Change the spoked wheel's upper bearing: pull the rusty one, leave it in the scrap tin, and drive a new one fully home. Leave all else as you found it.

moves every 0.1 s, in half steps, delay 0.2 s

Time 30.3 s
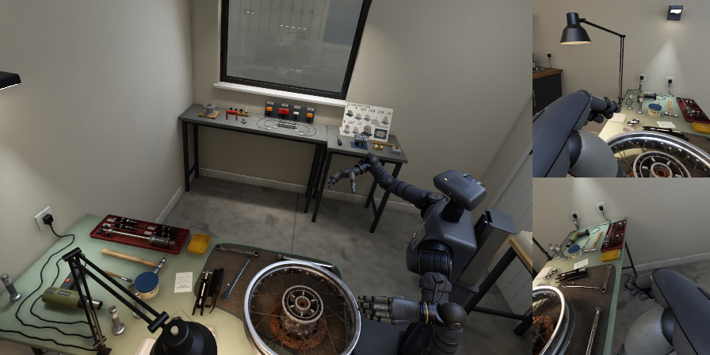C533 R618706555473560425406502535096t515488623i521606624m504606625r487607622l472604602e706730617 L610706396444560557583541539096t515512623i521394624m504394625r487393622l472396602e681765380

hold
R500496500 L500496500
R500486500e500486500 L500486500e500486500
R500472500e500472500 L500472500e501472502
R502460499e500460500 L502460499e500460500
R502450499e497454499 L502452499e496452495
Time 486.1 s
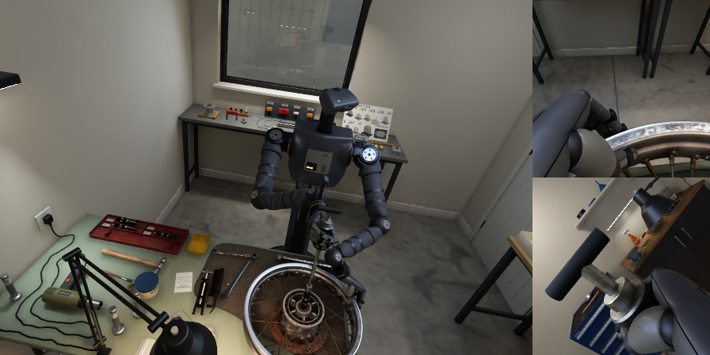C533 R572662413558504419419502442000t516551617i520556625m505537619r488546620l474564609e516704513 L621768429499581442400494494000t519466624i520450622m504454620r488450621l472448609e656721507

hold
hold
Lt500462479m501510493
R500534506508502506500
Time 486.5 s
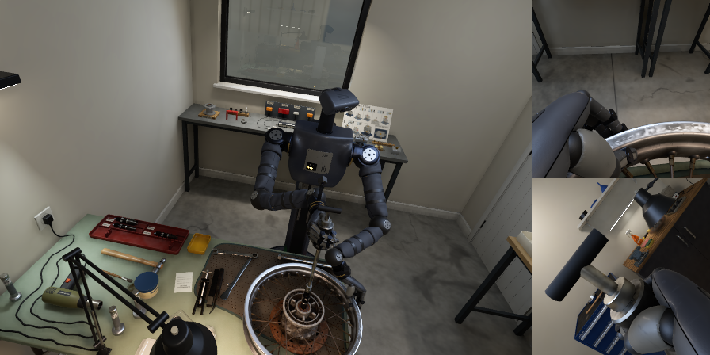C533 R572660413558503419419503442000t516551617i520556624m505537619r488546620l474564609e517703513 L621768429497581441400493495000t518466623i520450622m504453620r488450621l472448609e657721507

R500630513509502510500e486558540
R499610511511502509500e487542530
R501410504e504440463
R502326506e513402439
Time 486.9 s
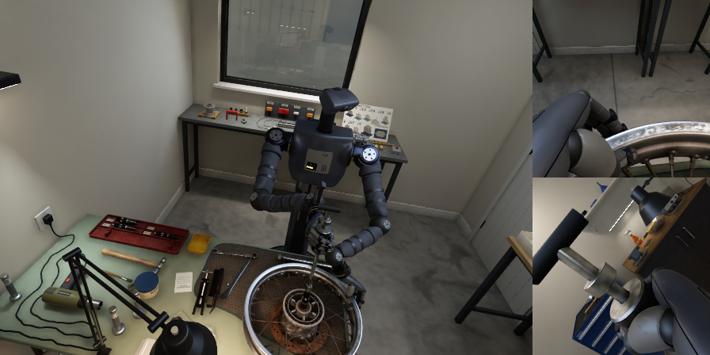C533 R572672414558504419419501442000t517551617i520556625m505537619r488546620l474564609e515710517 L621768429497581441400493495000t518466623i520450622m505453620r488450621l472448609e657721507

R503522514e496508506
R501634515e486570547
R499494504e501484491
R503332501e513398439 Lt501462480i498523487m501511493
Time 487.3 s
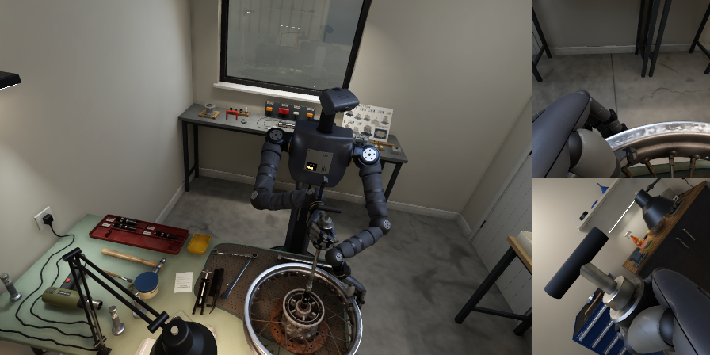C533 R572665414558503419419501442000t517551617i520556625m505537619r488546620l474564609e516706515 L621768429497581441400493495000t518466623i520450622m505453620r488450621l472448609e657721507

R504472511e498480488
R499644515e485578551
R498536507e496508506
R502338499e514400441
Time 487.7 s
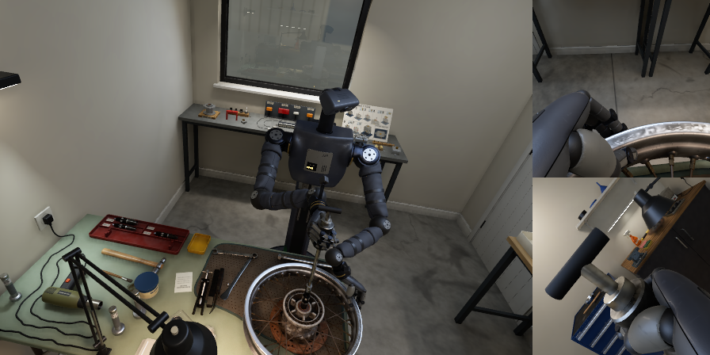C533 R572663413558503419419501442000t517552617i520556625m505537619r488546620l474564609e516705514 L621768429497581441400493495000t518466623i521450622m504453620r488450621l472448609e657721507

R503428509e501454472
R501654515e486580553
R498474507506500500500e504480488 L500490506498500501500
R501380497e513430456
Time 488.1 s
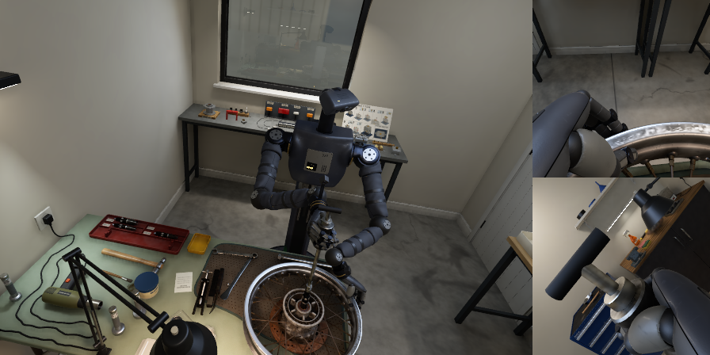C533 R572662413558504419418502442000t517552617i520556625m505537619r488546620l474564609e516704513 L621768429497581441400493495000t519466624i521450623m504453620r488450621l472448609e657721507

Re504450473
Lt503461479
hold
R503534508508502506500
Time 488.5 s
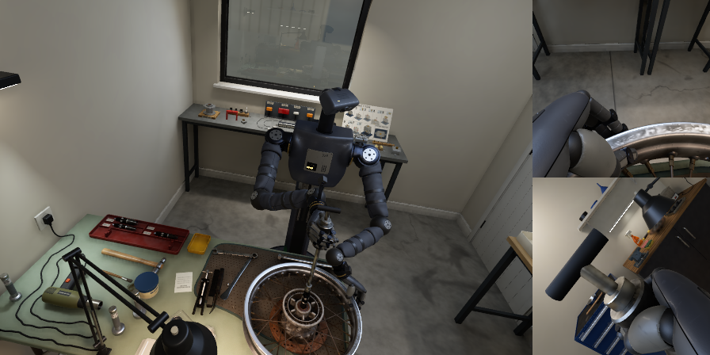C533 R572660413558503419419503442000t516552617i520556625m505537619r488546620l474564609e517703513 L621768429496580441401491495000t518466624i521451622m504454620r488450621l472448609e658721508

R503630514511502509500e487558538 L504492505
R501610515513502508500e485544530 L504492505499498496500m501509494
R499412504e504442463 L501492504
R502332506508502506500e513402439
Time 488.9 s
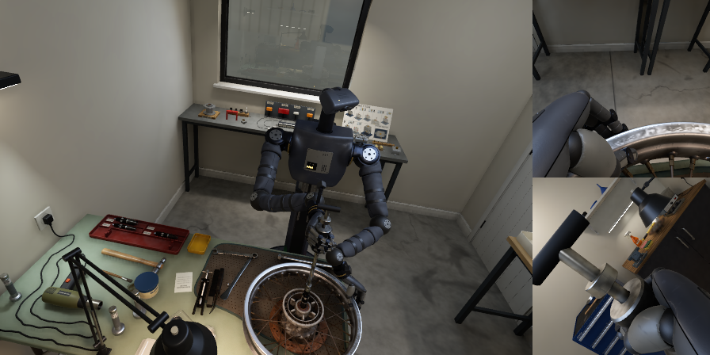C533 R572671414558503419419501442000t517552617i520556625m505537619r488546620l474564609e515710517 L621768429496580440401491495000t518466624i521451622m504454620r488450621l472448609e657721508

R505526515e494508506 Lt503461479i498522486m500511493
R501634516e486570547
R499494504e501484491
R503332501e513398439
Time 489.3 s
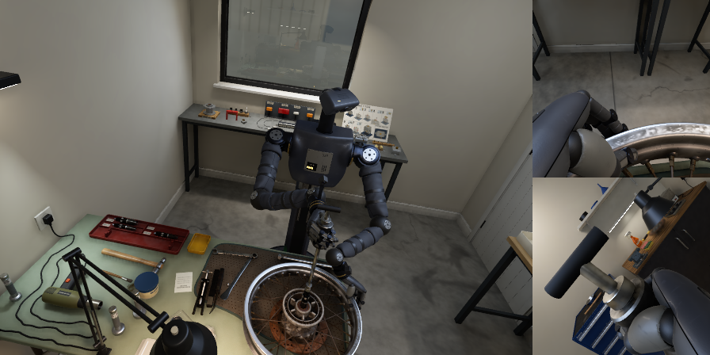C533 R572660414558504419418502442000t517552617i520556625m505537619r488546620l474564609e516706515 L621768429496580440400492495000t519466624i521451622m505454620r488450621l472448609e657721508

R504474513e496478489
R500644519e483576550
R497534509e496508506
R502336499e516400440 L499492504
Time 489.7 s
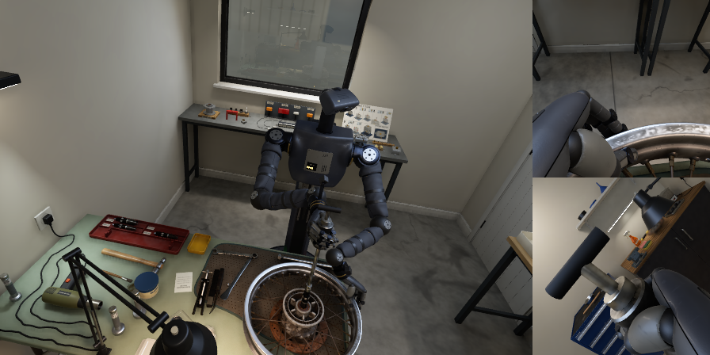C533 R572663414558503419418501442000t517552617i520556625m505537619r488546620l474564609e516705514 L621768429496580440400492495000t519466624i521452622m505454620r488450621l472448609e657721508

R503428509e503454472
R501654516e483580552 Lt504461479
R498472507506500500500e504478488 L500490506497500499500
Re515428455
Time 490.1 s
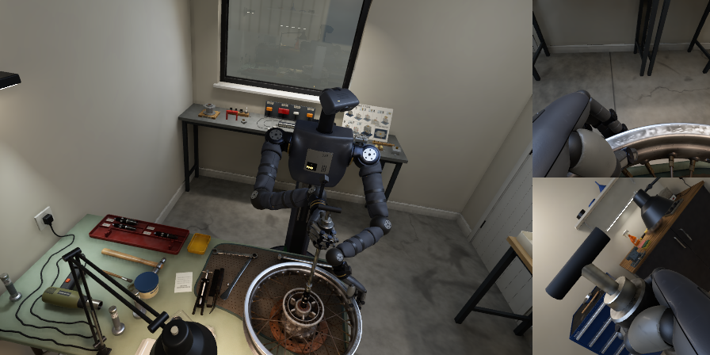C533 R572662414558504419418502442000t517552617i520556625m505537619r488546620l474564609e516704514 L621768429496580441400492495000t519466624i521452622m505454620r488450621l472448609e658721508

hold
L503494508499498498500
hold
R500534506508502506500
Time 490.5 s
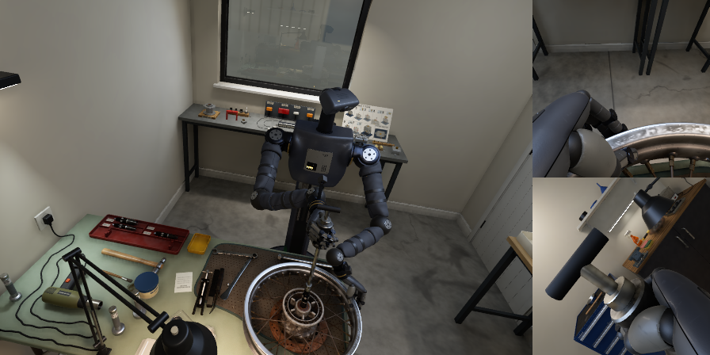C533 R572660414558503419419503442000t516552617i520556625m505537619r488546620l474565609e517703513 L621768429495580440400491496000t519466624i521452621m505454620r488450621l472448609e658721508

R503630514509502508500e488558540
R503608514511502509500
R499408504e504438461
R502326506e513400437
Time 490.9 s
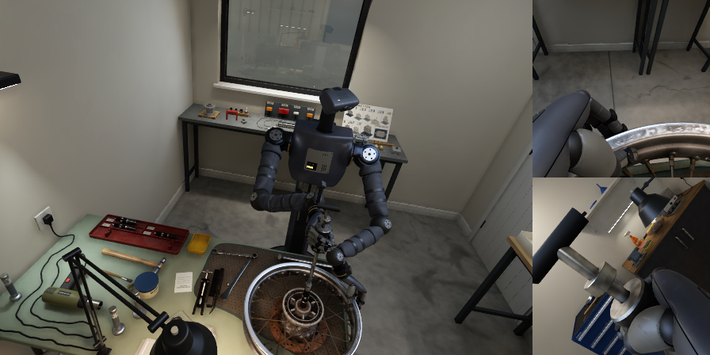C533 R572672415558503418418501442000t517552617i520557625m505537619r488546620l474564609e515710518 L621768429495580440401491496000t519466624i520452621m505454620r488450621l472448609e658721508

R503522516e496508506 Lt505461478i498521488m500511492
R501634516504500505500e486572547
R499492504e501482489
R501330502e515398438
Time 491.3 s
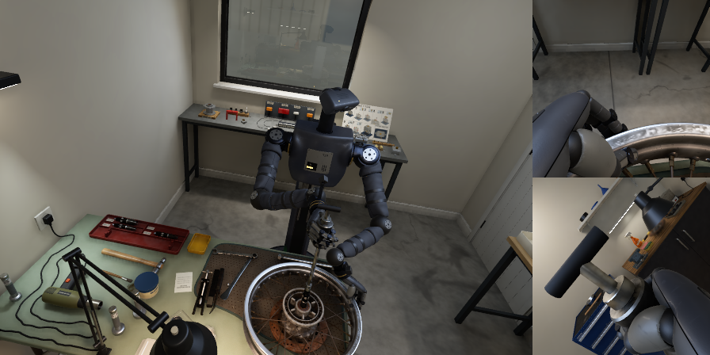C533 R572664415558503418418501442000t517552617i520557625m505537619r488546620l474564609e516706515 L621768429495580440401491496000t519466624i521452621m505454620r488450621l472448609e658721508

R503472514e500480487
R503490509498500501500 L502494506498500501500
Re504474486
hold
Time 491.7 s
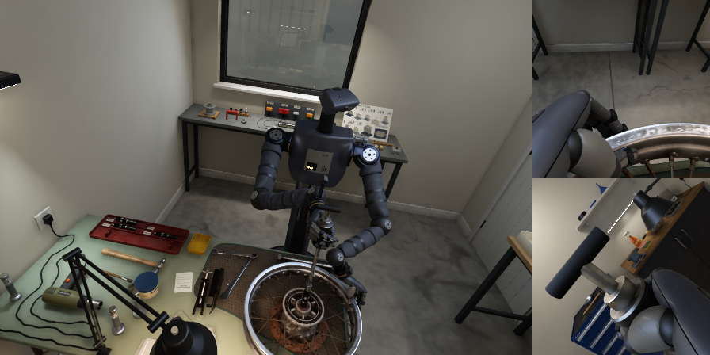C533 R572662414558503418418501442000t517552617i520557625m505537619r488546620l474564609e516705514 L621768428495580440401491496000t519466624i521451622m505454620r488450621l472448609e658721508

L500492506
hold
hold
R499552511508500506500
